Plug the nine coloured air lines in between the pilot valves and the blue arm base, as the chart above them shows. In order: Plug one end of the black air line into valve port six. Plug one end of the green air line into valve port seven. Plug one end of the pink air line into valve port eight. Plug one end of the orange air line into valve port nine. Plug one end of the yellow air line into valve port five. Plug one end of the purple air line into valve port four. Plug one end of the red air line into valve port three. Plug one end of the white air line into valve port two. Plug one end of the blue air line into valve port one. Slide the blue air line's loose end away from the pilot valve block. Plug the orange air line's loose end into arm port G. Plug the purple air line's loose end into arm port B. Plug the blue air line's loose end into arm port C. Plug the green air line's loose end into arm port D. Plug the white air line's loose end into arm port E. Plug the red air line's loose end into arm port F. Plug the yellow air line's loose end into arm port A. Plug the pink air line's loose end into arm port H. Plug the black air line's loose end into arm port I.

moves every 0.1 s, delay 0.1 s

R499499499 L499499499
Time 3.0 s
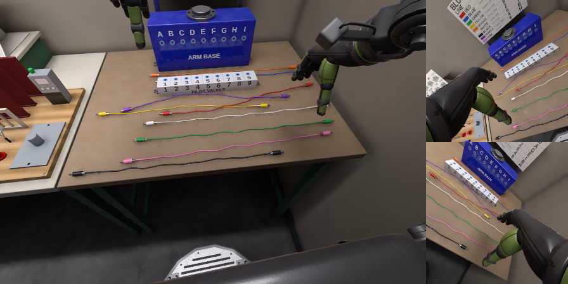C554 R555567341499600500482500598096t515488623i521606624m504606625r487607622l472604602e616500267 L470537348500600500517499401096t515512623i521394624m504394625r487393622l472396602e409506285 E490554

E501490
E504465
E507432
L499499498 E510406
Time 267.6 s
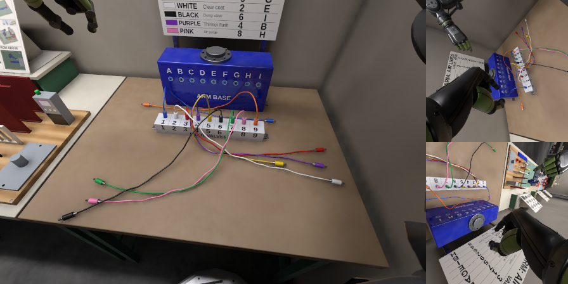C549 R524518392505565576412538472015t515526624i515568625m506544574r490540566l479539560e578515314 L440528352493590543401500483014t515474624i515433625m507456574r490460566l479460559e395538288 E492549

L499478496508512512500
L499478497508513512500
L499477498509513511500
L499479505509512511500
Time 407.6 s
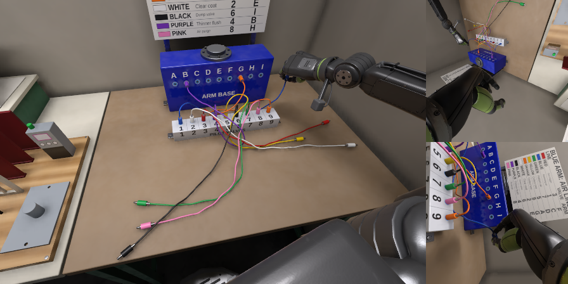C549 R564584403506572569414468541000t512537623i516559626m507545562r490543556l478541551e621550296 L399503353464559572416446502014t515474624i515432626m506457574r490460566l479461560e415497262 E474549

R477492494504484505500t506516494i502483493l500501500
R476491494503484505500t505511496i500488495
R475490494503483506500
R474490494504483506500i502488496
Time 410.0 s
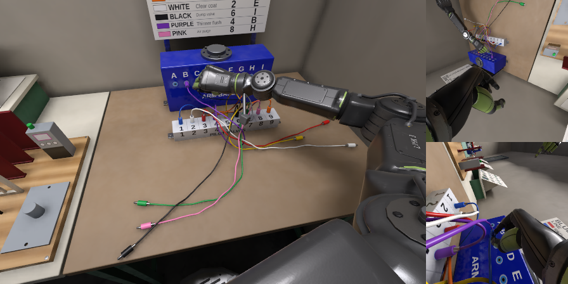C549 R490589395451559565416450482001t516536624i516559625m507545562r490543556l478542551e594565325 L399503353464559572416446502014t515474624i515432626m506457574r490460566l479461560e415497262 E474549

hold
hold
hold
R500499503501500500500
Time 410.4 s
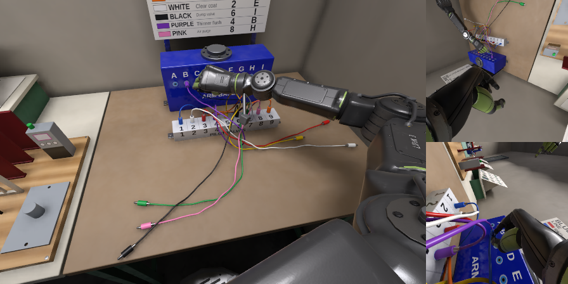C549 R490589395451559565416450482001t516536624i516559625m507545562r490543556l478542551e594565325 L399503353464559572416446502014t515474624i515432626m506457574r490460566l479461560e415497262 E474549

R501499507
R501500507501500500500
R501499506
R501499503
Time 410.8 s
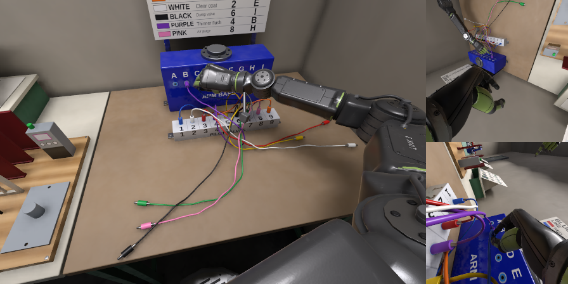C549 R491589398451558565416450481001t516536624i516559625m507545562r490543556l478542551e593566326 L399503353464559572416446502014t515474624i515432626m506457574r490460566l479461560e415497262 E474549

R500498501
hold
hold
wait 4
R499499499501500500500
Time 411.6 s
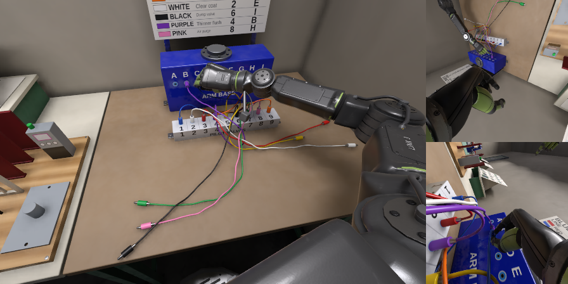C549 R491589399451558565416450481001t516536624i516559625m507545562r490543556l478542551e593567326 L399503353464559572416446502014t515474624i515432626m506457574r490460566l479461560e415497262 E474549

R498499500
R498499501
R499498502
R499498503
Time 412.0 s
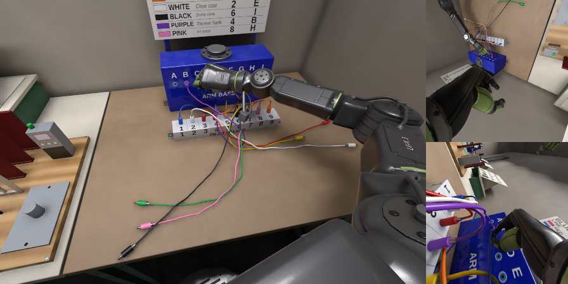C549 R491589400451557566416450481001t516536624i516559625m507545562r490543556l478542551e592568326 L399503353464559572416446502014t515474624i515432626m506457574r490460566l479461560e415497262 E474549

R499498503
R500498503
R500498502
Rt500514495i502486495
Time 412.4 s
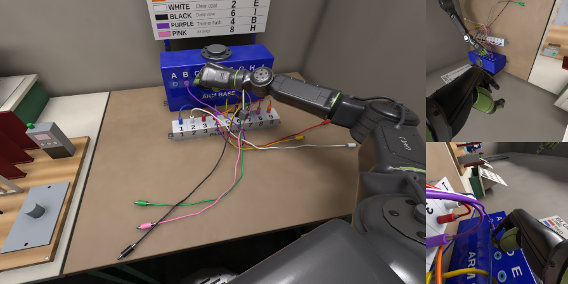C549 R491589401451557566416450481001t516536624i516559625m507545562r490543556l478542551e591568327 L399503353464559572416446502014t515474624i515432626m506457574r490460566l479461560e415497262 E474549

Rt500516494i503484494
Rt500519493i503481493
R499499501t501523491i504477491
R500499505t502526489i505475489
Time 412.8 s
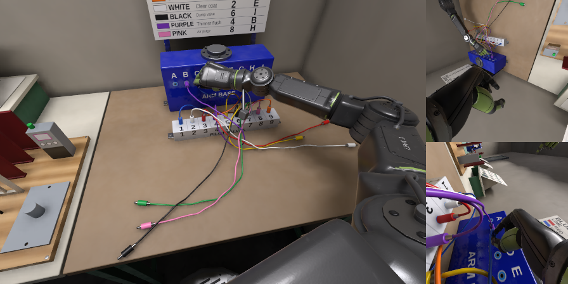C549 R491589401451557566416450481001t516536624i516559625m507545562r490543556l478542551e591568327 L399503353464559572416446502014t515474624i515432626m506457574r490460566l479461560e415497262 E474549

R500500510500500500500t502527488i505474488
R500500511
R501499511t502526488
R502499511
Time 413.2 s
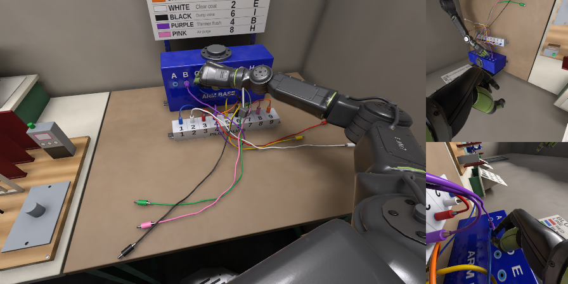C549 R490589404450558565416450480000t516537624i516559625m507545562r490543556l478542551e589569328 L399503354464559572416446502014t515474624i515432626m506457574r490460566l479461560e415497263 E474549

R502500510
R502501509
R503502508
R502502508
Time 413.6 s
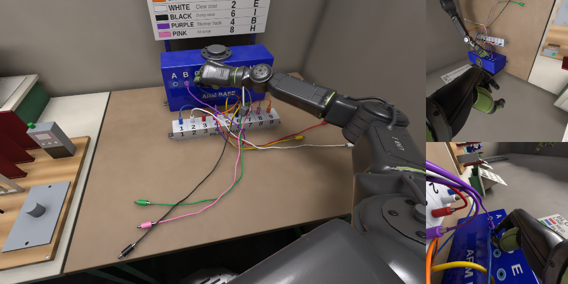C549 R490589405450558565416450480000t518538623i516559625m507545562r490543556l478542551e588570329 L399503354464559572416446502014t515474624i515432626m506457574r490460566l479461560e415497263 E474549

R501501508t499524489
R500500508
hold
R501500508
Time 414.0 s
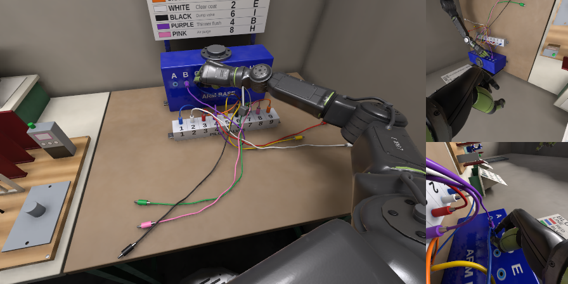C549 R490589406450558565416450480000t518538623i516559625m507545562r490543556l478542551e588570329 L399503354464559572416446502014t515474624i515432626m506457574r490460566l479461560e415497263 E474549

R503500507
R502500507
R500500506
R499500499t497524489i505473487
R498501493
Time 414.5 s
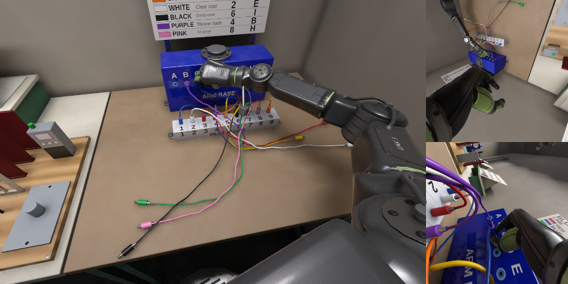C549 R490589406450558565416450480000t518538623i516559625m507545562r490543556l478542551e588570329 L399503354464559572416446502014t515474624i515432626m506457574r490460566l479461560e415497263 E474549

R498501493
R498500494t500521491i504476489
Rt501522490i504474488
Rt502524490i504473487
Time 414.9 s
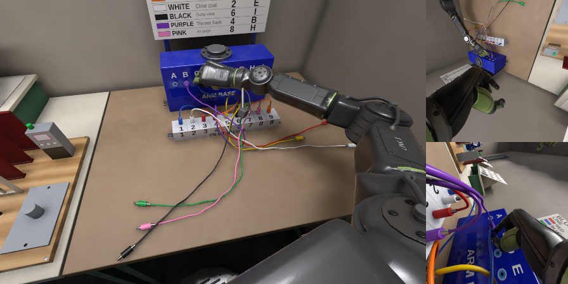C549 R490589403451557566416450481000t514538623i516559625m507545562r490543556l478542551e589569327 L399503353464560572416446502014t515474624i515432626m506457574r490460566l479461560e415497261 E474549

Ri505473487
R498499497i504473487
R498499499t502518492i503479491
Rt501506498i502493498
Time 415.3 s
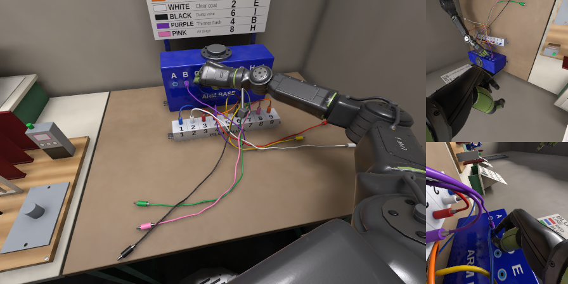C549 R490589404451557566416450481000t513538623i516559625m507545562r490543556l478542551e589569327 L399503353464559572416446502014t515474624i515432626m506457574r490460566l479461560e415497261 E474549

Rt500499500i501501500
Rt500497500i500503500
R499499499t500496500i500505500
Rt501491500i499508499m500499505r500498504l501498503
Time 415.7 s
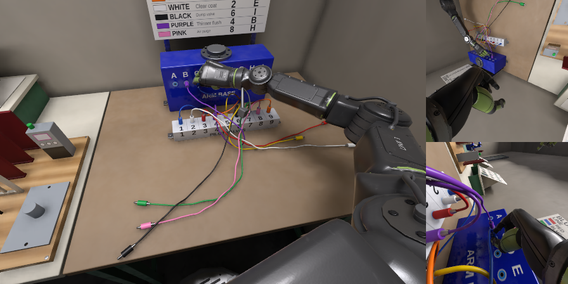C549 R490589404451557566416450481002t513536623i517561626m507545562r490543556l478542551e589569328 L399503353464559572416446502014t515474624i515432626m506457574r490460566l479461560e415497262 E474549

Rt502490501i499506500m500499506r500499503l501497504
Rt502493501i499503500m500500507r500498507l500499503
R500498498t501498500i499500500m500500506r500499504l500499502
R502495495m500500502r500500504l500500502
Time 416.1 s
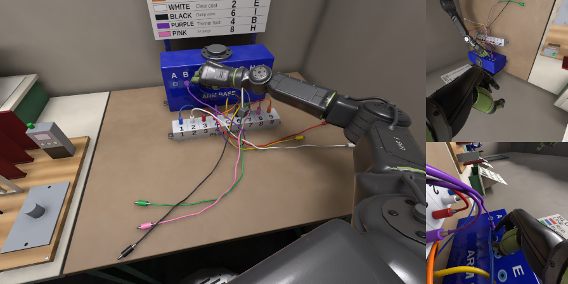C549 R490589404451557565416450481015t515526624i516568625m507544568r490542560l479540554e589569328 L399503353464559572416446502014t515474624i515432626m506457574r490460566l479461560e415497262 E474549

R505491490t500501500m499500502r500500502
R509484484m499500502r500500502l500500502
R511481479500499499500m500500503r500500502
R508484476500495497500m500500502r500500502l500500502
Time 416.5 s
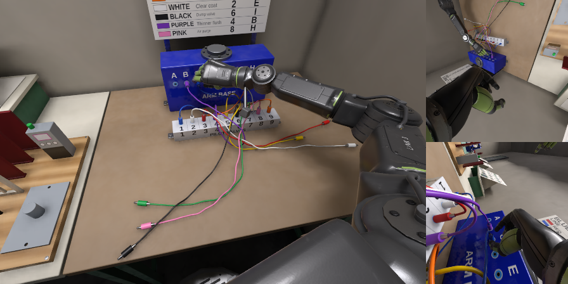C549 R492586400451557566416450481014t515527624i515567625m506544572r490541564l478540556e593566326 L399503353464559572416446502014t515474624i515432626m506457574r490460566l479461560e415497262 E474549

R502490475500491495500r500499501
R494498474500487492500m500500501r500499501
R489502473500485490500l501500501
R485504468499484489500e493491507
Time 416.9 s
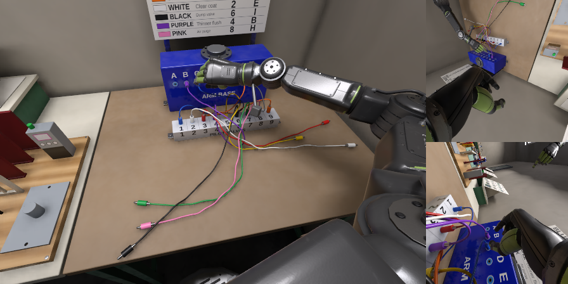C549 R493583390448561560415456471014t515527624i515567625m506544574r490540566l478540558e597562324 L399503353464559572416446502014t515474624i515432626m506457574r490460566l479461560e415497262 E474549

R483504463499483489500e493489507
R481504459500483490500l500499501
R480504458500483490500
R480504458499484489500
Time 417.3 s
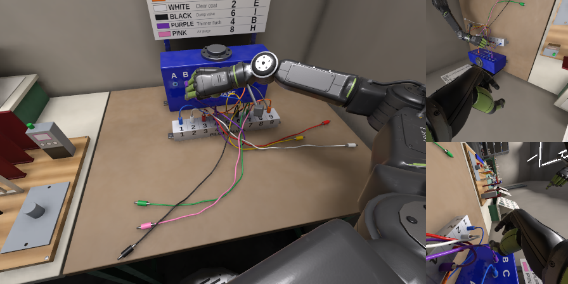C549 R486585375445569546419469450014t515527624i515567625m506544574r490540566l479539559e595558326 L399503353464559572416446502014t515474624i515432626m506457574r490460566l479461560e415497262 E474549

R480504458499484489500
R480504458500484490500
R480505458500483490500e478492513
R480504457499483489500e473492514
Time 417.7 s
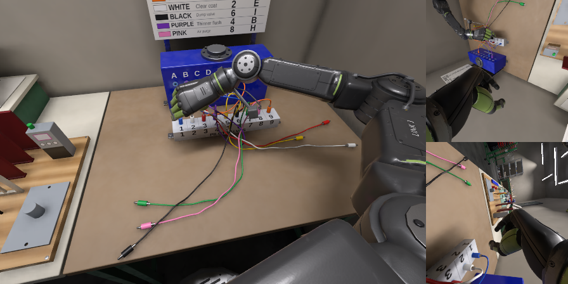C549 R478588357447578533429481432014t515527624i515567625m506544574r490540566l479539560e588556331 L399503353464559572416446502014t515474624i515432626m506457574r490460566l479461560e415497262 E474549

R480504457499484489500e470494514
R479504458499484490500e468496513
R479505458500484490500e463494513
R479505458500484490500e459492512
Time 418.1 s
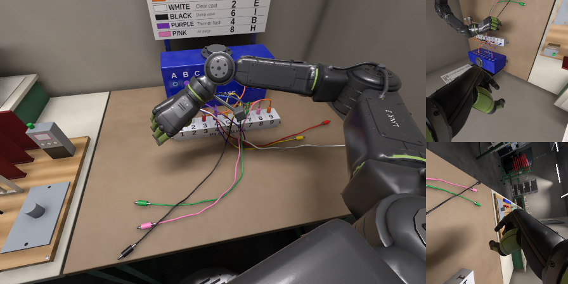C549 R470591338454586520446490417014t515527624i515567625m506544574r490540566l479539560e576553337 L399503353464559572416446502014t515474624i515432626m506457574r490460566l479461560e415497262 E474549

R480505458500483489500
R481507460499483489500
R482510462499484490500
R484516468500485490500
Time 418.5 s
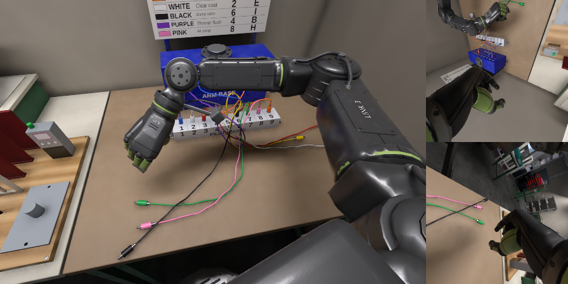C549 R462594320464593510467497406014t515527624i515567625m506544574r490540566l479539560e558550341 L399503353464559572416446502014t515474624i515432626m506457574r490460566l479461560e416497262 E474549

R487521473500485490500
R490525480500487492500
R494525486500491495500e477509497
R498520492500496498500
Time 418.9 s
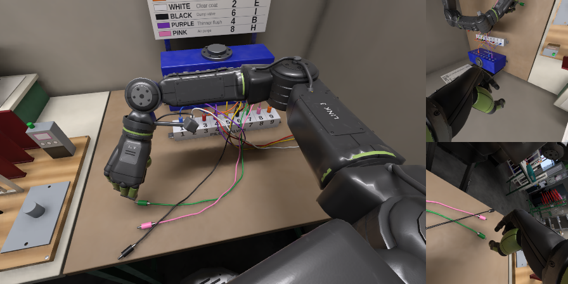C549 R456603309476597503488500401014t515527624i515567625m506544574r490540566l479539560e541553341 L399503353464559572416447502014t515474624i515432626m506457574r490460566l479461560e416497262 E474549

R500513497
R501506499500500500500
R501501500
hold
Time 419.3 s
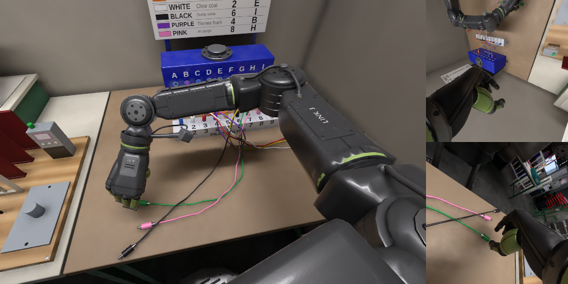C549 R455610307478598502492500400014t515527624i515567625m506544574r490540566l479539560e537556340 L399503353464559572416447502014t515474624i515432626m506457574r490460566l479461560e416497262 E474549

hold
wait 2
R502499500
hold
hold
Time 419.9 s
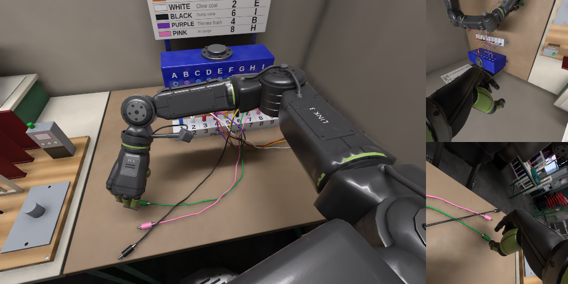C549 R456610307478598502491500400014t515527624i515567625m506544574r490540566l479539560e538556340 L399503353464559572416447502014t515474624i515432626m506457574r490460566l479461560e416497262 E474549

hold
R502501499500500504500
R503504500501500509500
R505506500501499515500
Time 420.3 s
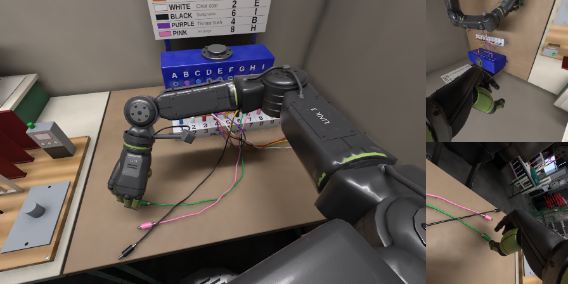C549 R456611307475597502491500400014t515527624i515567625m506544574r490540566l479539560e539556340 L399503353464559572415447502014t515474624i515432626m506457574r490460566l479461560e416497262 E474549

R506507501501499518500
R506509501501500519500
R505509500501500520500e532518496
R504509499502500519500e530519494
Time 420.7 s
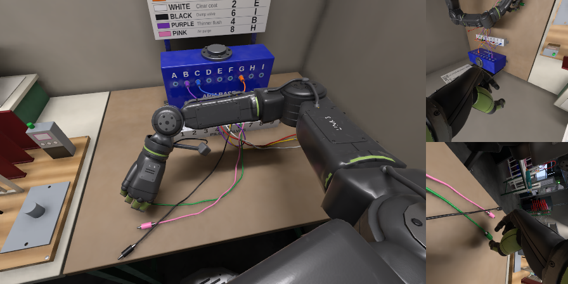C549 R457614308450587504492500400014t515527624i515567625m506544574r490540566l479539560e551563340 L399503353464559572416447502014t515474624i515432626m506457574r490460566l479461560e416497262 E474549

R504509499502500518500e527521492
R503508499501500515500
R501506499501500512500
R500504499
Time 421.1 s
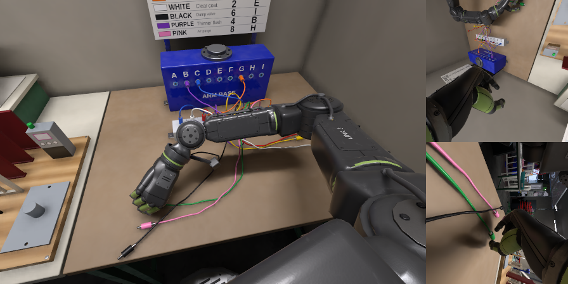C549 R457617308431572506492500400014t515527624i515567625m506544574r490540566l479539560e562571337 L399503353464559572416446502014t515474624i515432626m506457574r490460566l479461560e416497262 E474549

R500503499500500502500
R500502499
R500503499
R501503499
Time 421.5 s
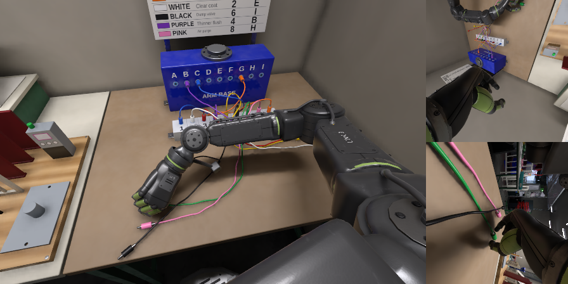C549 R457619308428569506492500400014t515527624i515567625m506544574r490540566l479539560e564574336 L399503353464559572416447502014t515474624i515432626m506457574r490460566l479461560e416497262 E474549

R501504499
hold
Rt501499500
Ri500500501
hold
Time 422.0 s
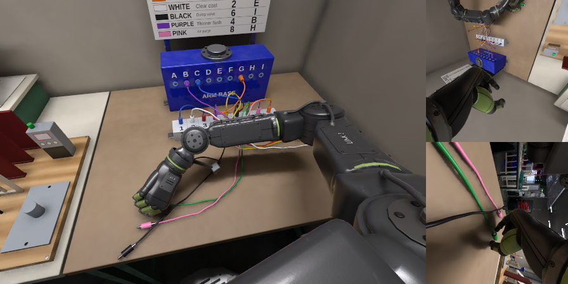C549 R457619308428569506492500400014t514527624i515567625m506544574r490540566l479539560e564575336 L399503353464559572416446502014t515474624i515432626m506457574r490460566l479461560e416497262 E474549

Rt502499501
R500501499
R500500499t501504501i501494500
Rt501505500
Rt501506500i501492500
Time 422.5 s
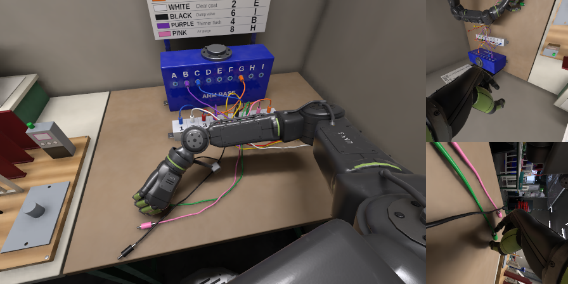C549 R457619308428569506492500400012t514527625i515565626m506544574r490540566l479539560e565575336 L399503353464559572416446502014t515474624i515432626m506457574r490460566l479461560e416497262 E474549

Rt501507499i501492499
Ri501492499
Rt500505500i501492499
Rt500504499i501493498
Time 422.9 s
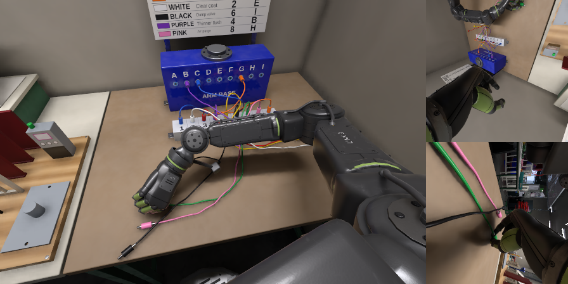C549 R457619308428569506492500400003t515533624i515560626m506544574r490540566l479539560e564575336 L399503353464559572416446502014t515474624i515432626m506457574r490460566l479461560e416497262 E474549

Rt501515495i503483493m500500497r500500498l500501498
Rt503524489i505474487r500500497l501500497
Rt504527488i506472486m500500497l501501497
Rt504527488m500500497r500500497l501501497
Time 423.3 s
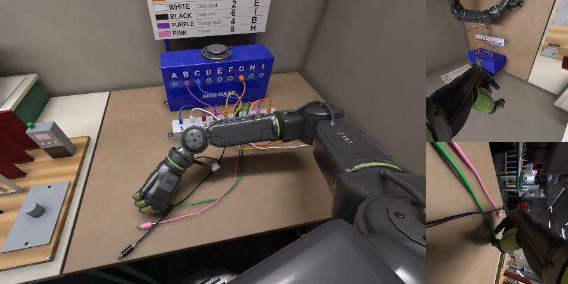C549 R457619308428569506492500400001t515535624i516557625m506544572r490540564l479539558e565575336 L399503353464559572416447502014t515474624i515432626m506457574r490460566l479461560e416497262 E474549

Rm500500497r500500497
Rm500500497r500500497l500500498
Rm500500497r500500497l500500498
hold
Rm500500497r500501497l500501498
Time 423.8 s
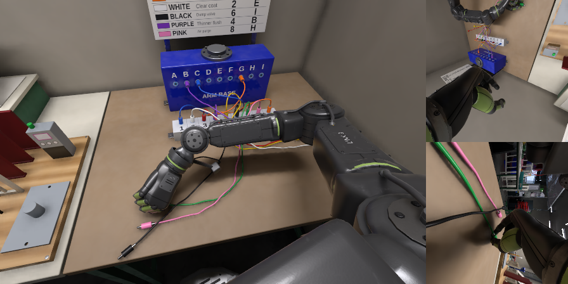C549 R457619308428569506492500400000t515535624i516557625m507544567r490540559l479540554e564575336 L399503353464559572416446502014t515474624i515432626m506457574r490460566l479461560e416497262 E474549

R500497500
R500492501m500500497l500501498
R500484501t503524490i504476489m500500497r499501498
R500480501t502515495i503483494l500501498
R500483501t502512496i502487495m500501498
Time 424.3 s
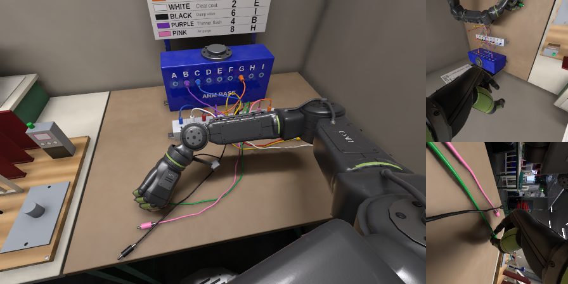C549 R457616309428570506492500400000t515535624i516557625m507544564r490541557l478541552e565573336 L399503353464559572416447502014t515474624i515432626m506457574r490460566l479461560e416497262 E474549

R500488501r500502499
R500493500m500501500
hold
hold
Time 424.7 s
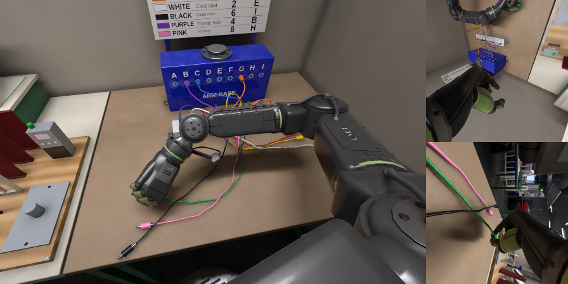C549 R457611309428570506492500400002t515534624i516558625m507545562r490543556l478542550e565571337 L399503353464559572416446502014t515474624i515432626m506457574r490460566l479461560e416497262 E474549

hold
hold
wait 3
R502496502499502501500e503496500
R504492506498506502500
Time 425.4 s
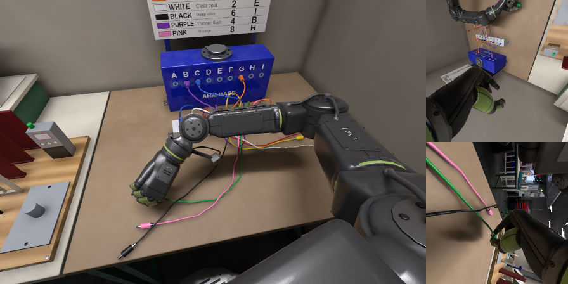C549 R457611309428569506492500400002t515534624i516558625m507545562r490543555l478542550e565571337 L399503353464559572416446502014t515474624i515432626m506457574r490460566l479461560e416497262 E474549

R509486512497510503500
R512482517496514504500
R514479520495516505500
R514478521495517505500
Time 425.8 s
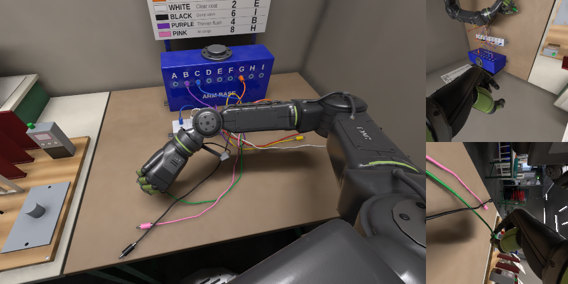C549 R461605316427566514475494403002t516534624i516558625m507545562r490543555l478542550e572569335 L399503353464559572416447502014t515474624i515432626m506457574r490460566l479461560e415497262 E474549

R514478521494517505500
R514477521494517505500
R514478522495517505500
R514479523495517505500e524487490
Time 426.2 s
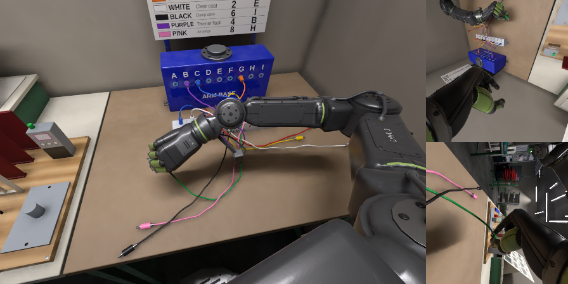C549 R467595326427563527453483414002t516534624i516558625m507545562r490543555l478542550e585566331 L399503353464559572416446502014t515474624i515432626m506457574r490460566l479461560e415497262 E474549

R516482527495517505500e523488489
R519485532495517505500e522492487
R520487535495517505500e521495486
R521488538494517506500e517496487
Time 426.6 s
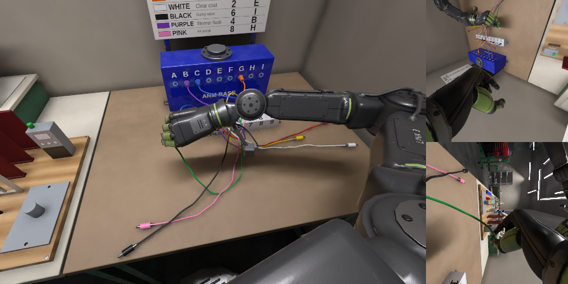C549 R474588339431560540434472430002t516534624i516558625m507545562r490543555l478542550e595561326 L399503353464559572416446502014t515474624i515432626m506457574r490460566l479461560e416497262 E474549

R521489539494517505500
R521489539495518505500
R521488539495518505500
R521488539495517505500
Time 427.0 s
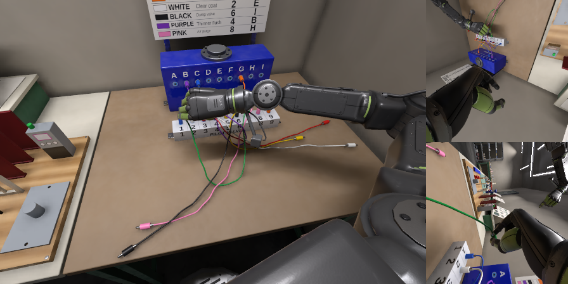C549 R484583357439559552421461452002t516534624i516558625m507545562r490543555l478542550e602559321 L399503353464559572416446502014t515474624i515432626m506457574r490460566l479461560e415497262 E474549

R521488539495517505500
R520489539495517505500
R520494540496514504500
R519500542497511503500
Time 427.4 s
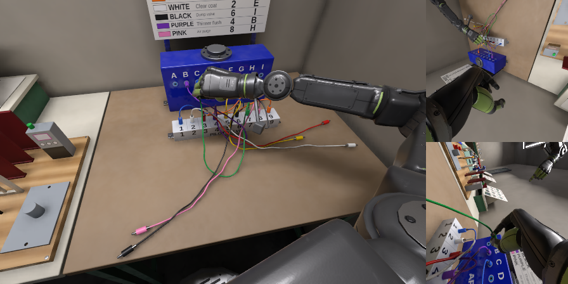C549 R493579375448560561416452475002t516534624i516558625m507545562r490543555l478542550e605556318 L399503353464559572416446502014t515474624i515432626m506457574r490460566l479461560e415497262 E474549

R516508542498507501500
R513514541t502514495i502486495l500500501
R509518533
R504518523e488517506
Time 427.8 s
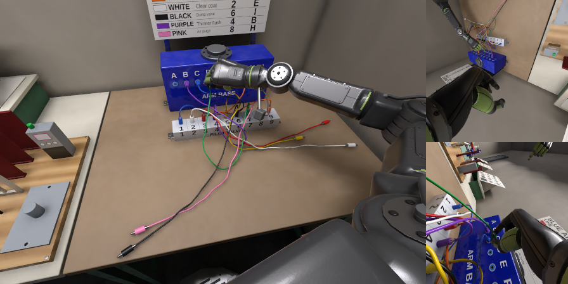C549 R500584393452561563415450483002t516534624i516557625m507545562r490543556l478542551e602562320 L399503353464559572416446502014t515474624i515432626m506457574r490460566l479461560e415497262 E474549

R501513512t501513496i502487496
R499507505
R499503501
hold
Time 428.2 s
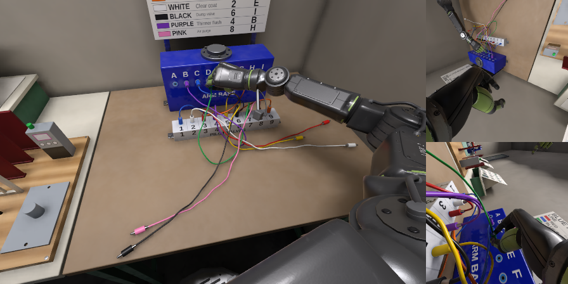C549 R501589399452560564415450483002t516535624i516558626m507545562r490543556l478542551e598568321 L399503353464559572416446502014t515474624i515432626m506457574r490460566l479461560e415497262 E474549

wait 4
R499498498
hold
hold
hold
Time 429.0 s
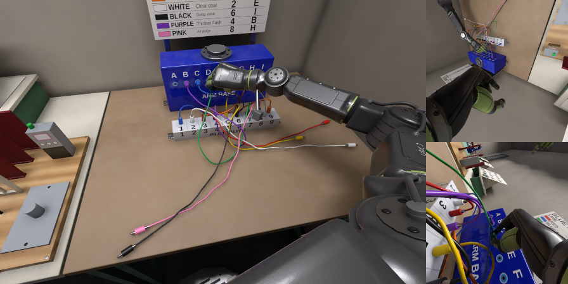C549 R500589399452560564415450483002t516535624i516558626m507545562r490543556l478542551e598568322 L399503353464559572416446502014t515474624i515432626m506457574r490460566l479461560e415497262 E474549

R499498503501499500500
R499497507
R499498507501499500500
R499498506
